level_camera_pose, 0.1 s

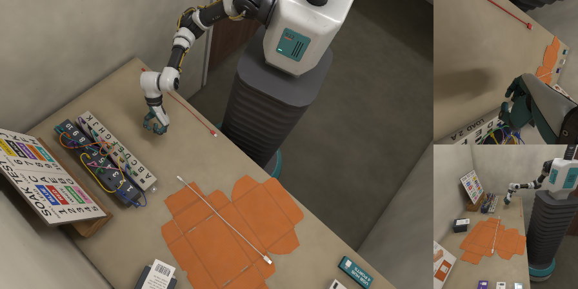R -146 1142 544, -50 69 -53, 86 47 -20, 3, tips 18 34 106, 18 60 108, 6 44 74, -10 40 66, -22 40 59. Base. Camera 2041, 10 91 40, 99 -11 0
R464785386450569447586547480003t500500500i500500500m500500500r500500500l500500500 B500500500

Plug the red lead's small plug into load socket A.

R462791398453575455586551495004
